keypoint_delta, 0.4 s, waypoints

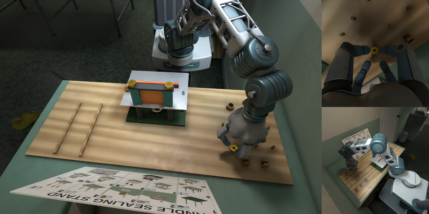R 222 579 294, 0 100 0, -14 0 -99, 41, tips 0 -30 157, 30 0 157, 0 30 157, -30 0 158. Base. Camera 1500, -4 78 62, 100 6 0

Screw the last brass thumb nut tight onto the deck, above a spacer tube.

R500540504499500495501500504i500500500m500500500r500500500 B500500500
